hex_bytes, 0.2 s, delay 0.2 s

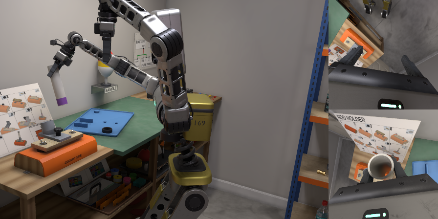R -524 353 1710, -50 85 -15, 0 17 98, 47. L -192 182 1270, 0 100 0, 10 0 -100, 110. Base. Camera 696, 2 28 96, 100 -7 0

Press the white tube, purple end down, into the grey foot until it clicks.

8215F58DA800800800A94800800800800800800000800800800
